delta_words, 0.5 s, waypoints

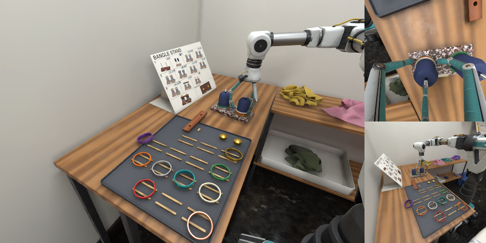R 300 436 758, 0 100 0, -22 0 97, 75, tips 0 -44 199, 38 22 199, -38 22 199. Camera 485, 1 56 83, 100 -1 0

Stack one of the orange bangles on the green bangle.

R left 16 up 88 near 34 tipaway 0 open 1t500500500i500500500m500500500
